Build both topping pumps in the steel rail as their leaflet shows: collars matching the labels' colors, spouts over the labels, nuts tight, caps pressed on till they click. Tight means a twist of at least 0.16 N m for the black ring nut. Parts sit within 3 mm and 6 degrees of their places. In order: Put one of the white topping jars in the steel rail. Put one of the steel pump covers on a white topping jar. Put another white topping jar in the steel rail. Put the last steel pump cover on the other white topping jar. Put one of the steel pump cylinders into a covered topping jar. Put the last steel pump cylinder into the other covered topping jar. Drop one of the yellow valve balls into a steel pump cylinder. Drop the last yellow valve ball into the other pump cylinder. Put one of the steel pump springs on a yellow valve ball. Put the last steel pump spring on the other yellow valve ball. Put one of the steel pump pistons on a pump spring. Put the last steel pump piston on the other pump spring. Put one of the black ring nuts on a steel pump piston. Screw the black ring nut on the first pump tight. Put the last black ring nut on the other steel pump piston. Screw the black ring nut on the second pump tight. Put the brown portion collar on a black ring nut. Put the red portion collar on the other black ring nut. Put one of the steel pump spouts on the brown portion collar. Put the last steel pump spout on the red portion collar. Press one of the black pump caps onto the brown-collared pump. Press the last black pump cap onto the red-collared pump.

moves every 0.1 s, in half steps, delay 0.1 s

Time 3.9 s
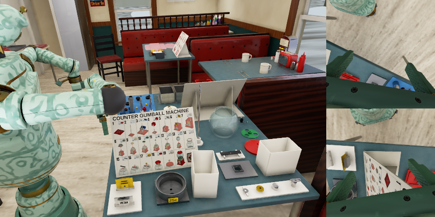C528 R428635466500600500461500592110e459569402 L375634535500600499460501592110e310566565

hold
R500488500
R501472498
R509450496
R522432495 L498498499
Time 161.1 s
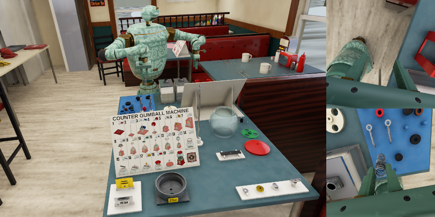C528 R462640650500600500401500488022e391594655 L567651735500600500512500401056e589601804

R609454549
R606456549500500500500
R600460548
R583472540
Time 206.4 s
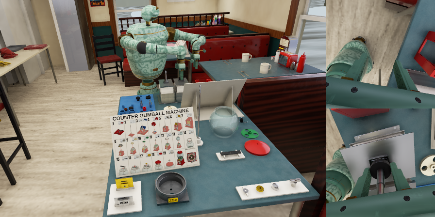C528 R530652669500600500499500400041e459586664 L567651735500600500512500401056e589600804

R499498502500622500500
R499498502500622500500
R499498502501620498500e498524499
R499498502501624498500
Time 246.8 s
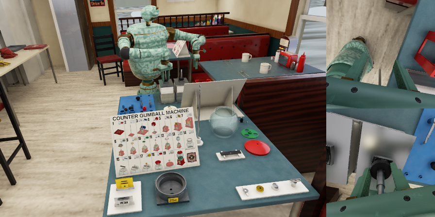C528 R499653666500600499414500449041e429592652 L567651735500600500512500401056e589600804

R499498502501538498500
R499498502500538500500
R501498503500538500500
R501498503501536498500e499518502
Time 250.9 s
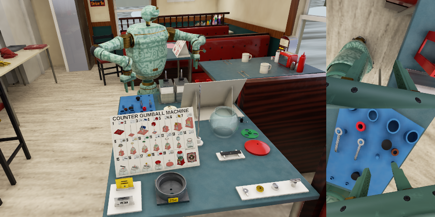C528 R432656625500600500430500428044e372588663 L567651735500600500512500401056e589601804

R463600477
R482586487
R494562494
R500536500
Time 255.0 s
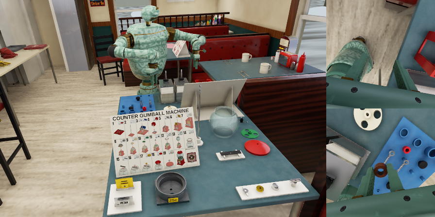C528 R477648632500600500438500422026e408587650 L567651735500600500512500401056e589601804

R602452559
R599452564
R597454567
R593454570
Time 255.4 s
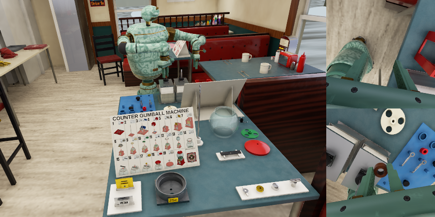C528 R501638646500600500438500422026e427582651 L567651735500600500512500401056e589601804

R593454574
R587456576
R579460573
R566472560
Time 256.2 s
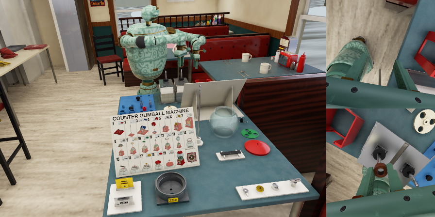C528 R530627669500600500438500422026e458575663 L567651735500600500512500401056e589601804

hold
hold
hold
R500510500
R501522498
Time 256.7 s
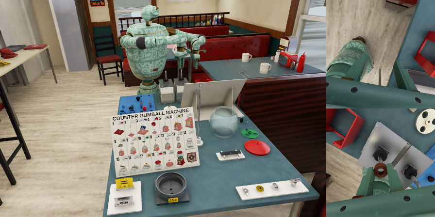C528 R531630669500600500438500422026e459577664 L567651735500600500512500401056e589601804

R502534501
R500540500
R499538502
R499534502
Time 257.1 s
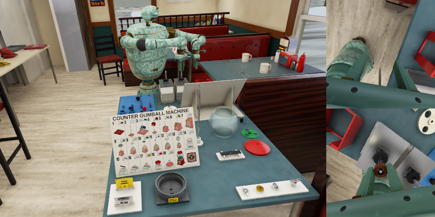C528 R531636669500600500438500422026e459581664 L567651735500600500512500401056e589601804

R500538500
R500544500
R500542500
R499532502
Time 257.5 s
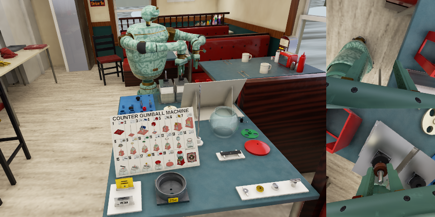C528 R531645669500600500438500422026e459586664 L567651735500600500512500401056e589601804

R499516502
hold
hold
R500500500500500500514
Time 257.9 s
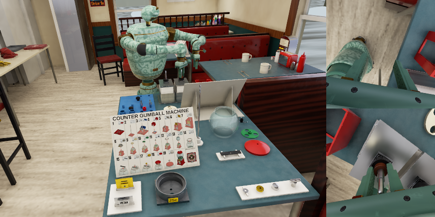C528 R531649669500600500438500422026e459588664 L567651735500600500512500401056e589601804

hold
hold
hold
R497494501
R497476501
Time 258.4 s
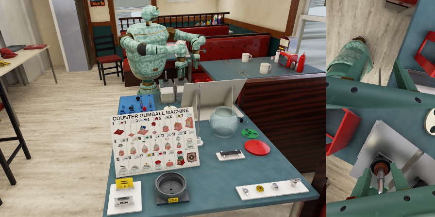C528 R531649669500600500438500422040e459588664 L567651735500600500512500401056e589601804

R499454502
R499440502
R499436502
R498444499
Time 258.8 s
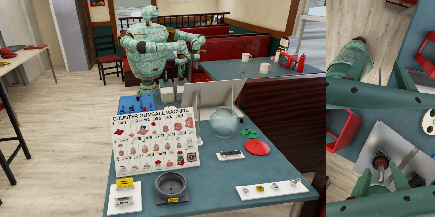C528 R531641669500600500438500422040e459584663 L567651735500600500512500401056e589601804

R497456498
R488456493
R475454484500502500504
R455476470500510500500
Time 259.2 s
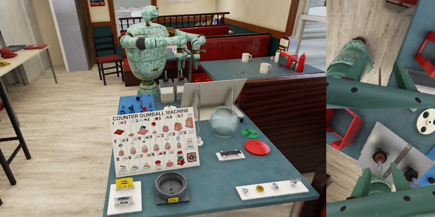C528 R530631669500600500438500422040e458577663 L567651735500600500512500401056e589601804

R438506456500522500500
R423534442502528501500
R409550434502530501500e409540460
R402558430500530500500e402544465
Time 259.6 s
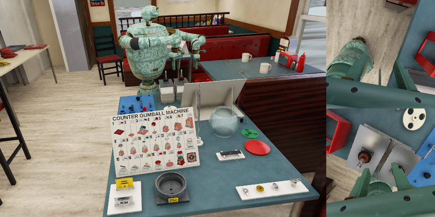C528 R520629662501600499430500429044e446577657 L567651735500600500512500401056e589601804

R401556431500528500500e404540473
R403556433500528500500
R404556431500530500500
R404556431502530501500
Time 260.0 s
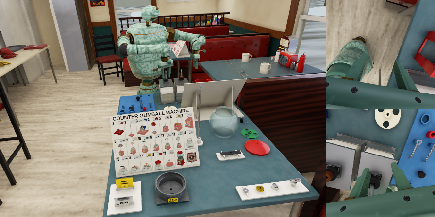C528 R500641647501600500417501445044e426586651 L567651735500600500512500401056e589601804

R404556431502530501500
R404556431499528502500
R404556431499530502500
R406560432500534500500
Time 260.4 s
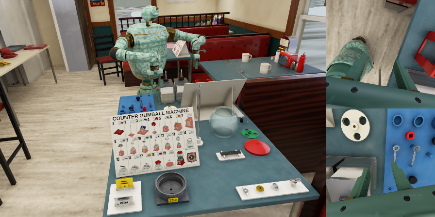C528 R478655631500600500406500466044e409592651 L567651735500600500512500401056e589601804

R411566435500536500500
R428580448500524500500
R453586466
R477574481
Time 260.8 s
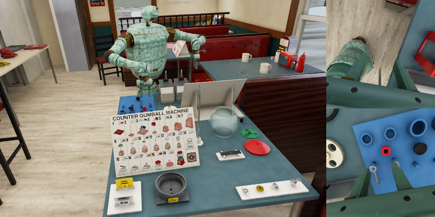C528 R459669618500600501401500488044e399598653 L567651735500600500512500401056e589601804

R491552492497500501500
R498528499
R502508501498500499500
R502500501
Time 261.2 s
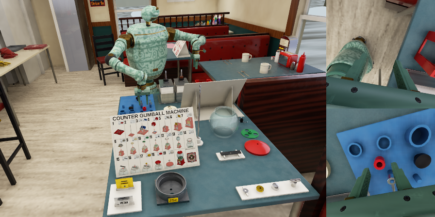C528 R456681616500600500401500489044e399603654 L567651735500600500512500401056e589601804

hold
hold
hold
R502520501
R503538502
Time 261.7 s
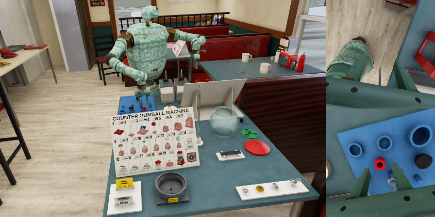C528 R456681616500600500401500489044e399604654 L567651735500600500512500401056e589601804

R503542502
R502532501
R500518500
hold
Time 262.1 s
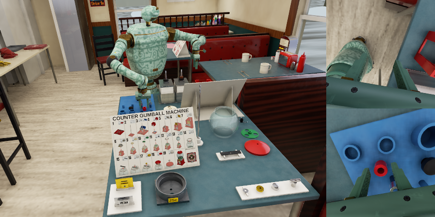C528 R456689616500600500401500488044e402607655 L567651735500600500512500401056e589601804

hold
R499498502500500500460
R499498502500500500460
R499498502500500500460
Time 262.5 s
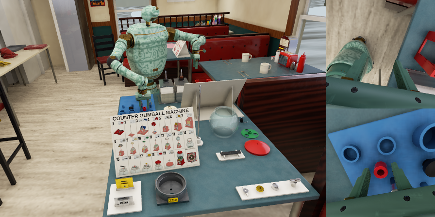C528 R456690616500600500401500488043e402608655 L567651735500600500512500401056e589601804

R500500500500500500490
R500500500500500500490
R500498500500500500490
hold
hold
R499500502
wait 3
R500486500
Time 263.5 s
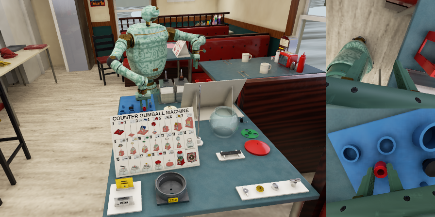C528 R456690616500600500401500488026e402608655 L567651735500600500512500401056e589601804

R501470503
R503450507
R509434512
R524418529
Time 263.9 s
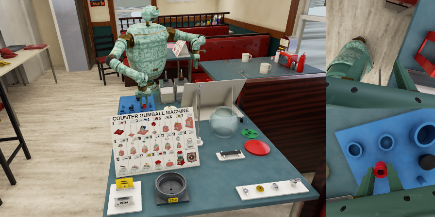C528 R457684616500600500401500489026e400605654 L567651735500600500512500401056e589601804

R540408549
R551408565
R558414574
R563418577
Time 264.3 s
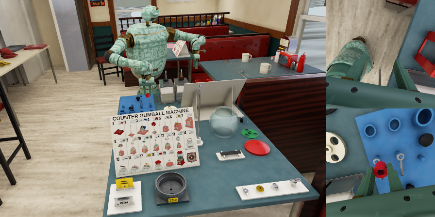C528 R466664627500600499401500489026e399598653 L567651735500600500512500401056e589601804

R565418578
R565418578
R562418579
R562416579
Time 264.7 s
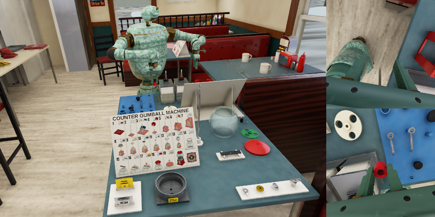C528 R479647642501600499401501489026e406591651 L567651735500600500512500401056e589601804

R563416577
R562422574
R557428568
R545446556
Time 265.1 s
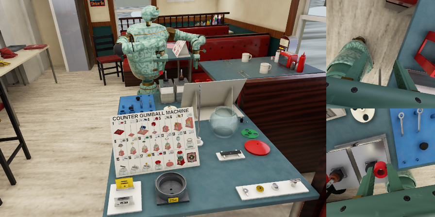C528 R492631658501600499401501489026e419584650 L567651735500600500512500401056e589601804

R535468543502500501500
R521500527
R510520514
R504520505
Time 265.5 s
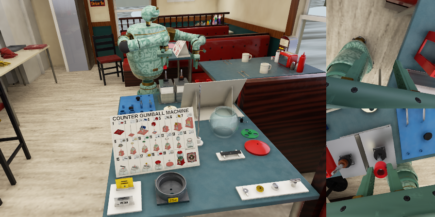C528 R499626665500600500401500489026e429580651 L567651735500600500512500401056e589601804

hold
hold
hold
R499510502
R499522502
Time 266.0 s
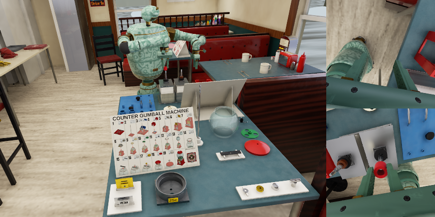C528 R499628666500600500401500489026e429581651 L567651735500600500512500401056e589601804

R499534502
R500540500
R500538500498498499500
R500534500
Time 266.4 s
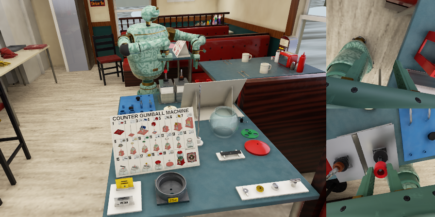C528 R499635666500600500401500489026e429585651 L567651735500600500512500401056e589601804

R499538502
R499544502
R500542500
R500532500
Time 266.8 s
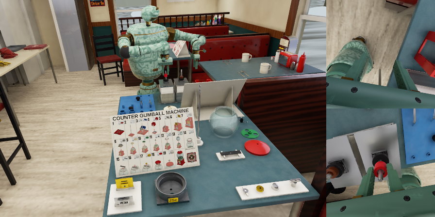C528 R499643666500600500401500488026e429590651 L567651735500600500512500401056e589601804

R500516500
hold
hold
R499500502500500500514
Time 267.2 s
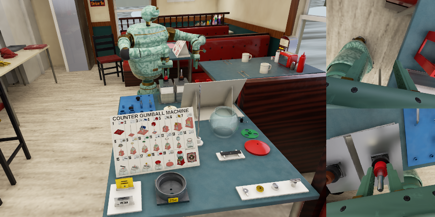C528 R499647666500600500401500488026e429593652 L567651735500600500512500401056e589601804

hold
hold
hold
R500486500
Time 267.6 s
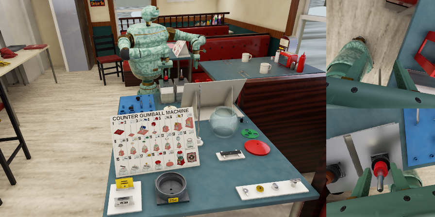C528 R499647666500600500401500488040e429593652 L567651735500600500512500401056e589601804

R500464500
R499446502
R499442502
R497444501
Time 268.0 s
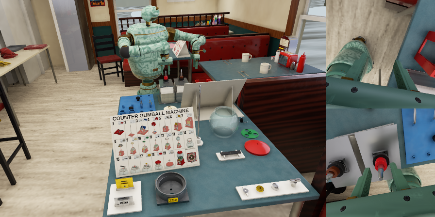C528 R500641666501600500401501488040e429589651 L567651735500600500512500401056e589601804

R497450498
R490456489502500501497
R480464476502500501497
R464486459500500500500
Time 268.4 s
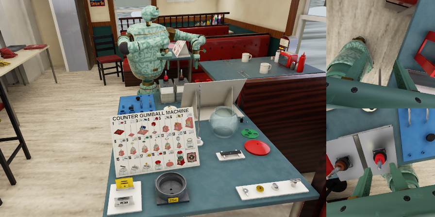C528 R499631665500600500401500488037e428583651 L567651735500600500512500401056e589601804

R450520441
R438548426
R431562414
R428570411
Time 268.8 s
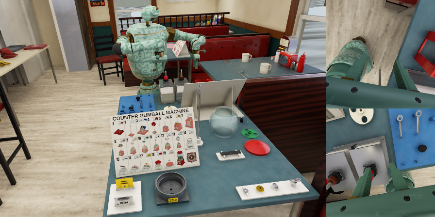C528 R489633654500600500401500488037e417583650 L567651735500600500512500401056e589601804

R429574413
R435584422
R443596432
R458604446498502499500
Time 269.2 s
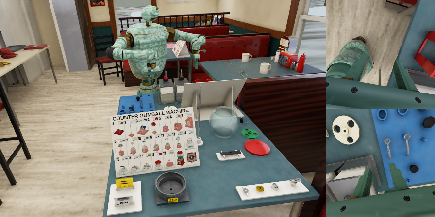C528 R473652634500600500401500488037e404590651 L567651735500600500512500401056e589601804

R473608464
R484598481
R494570491
R499542497
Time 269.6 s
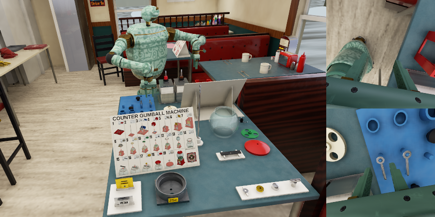C528 R467673627500600500401500489037e402600653 L567651735500600500512500401056e589601804

R502518501
hold
hold
hold
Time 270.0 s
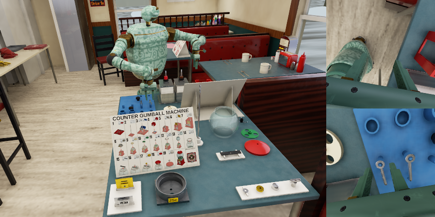C528 R467677627500600500401500488037e403603653 L567651735500600500512500401056e589601804

R500514500
R501528498500502500500
R503532499
R503526499500502500500
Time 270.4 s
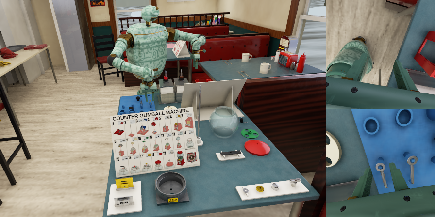C528 R467680627500600500401500489037e403604653 L567651735500600500512500401056e589601804

R502522501
R500520500
hold
R497504501
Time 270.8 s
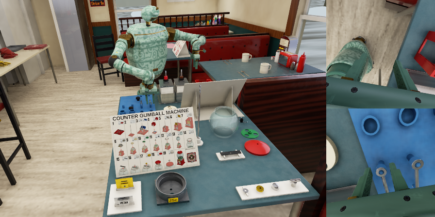C528 R468685627500600500401500490037e405607654 L567651735500600500512500401056e589601804

hold
R499500502500500500463
hold
R500498500
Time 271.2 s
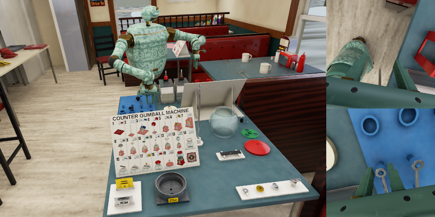C528 R467685627500600500401500490021e405607654 L567651735500600500512500401056e589601804

hold
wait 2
R500476500
R500454500
R499446502
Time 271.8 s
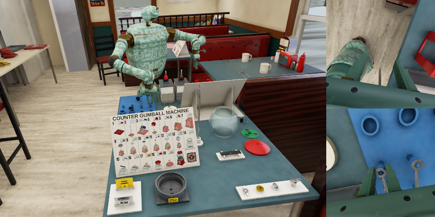C528 R467684627500600500401500490021e405606654 L567651735500600500512500401056e589601804

R499450502
R502446501
R504436500
R514414504
